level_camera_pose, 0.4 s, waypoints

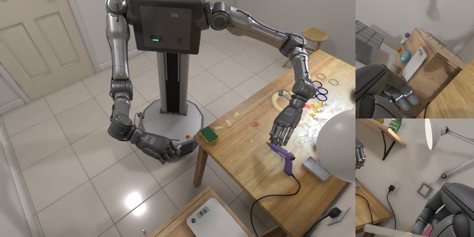R -14 783 404, 49 86 -17, 77 -52 -37, 0, tips 20 42 127, 22 64 129, 8 54 74, -12 52 67, -24 45 64. L 487 857 548, 6 93 -37, 77 20 61, 66, tips 18 -13 148, 25 -97 149, 5 -98 149, -15 -99 144, -33 -100 130. Camera 1052, 0 79 61, 100 0 0
R496696351549586483577448463000t500500500i500500500m500500500r500500500l500500500 L622714387506593463577520561066t500500500i500500500m500500500r500500500l500500500

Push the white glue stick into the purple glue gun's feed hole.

R496691350550585481582447477000t504521488i505480486m500499501r500500499l501500500 L634724387509590457587514547066
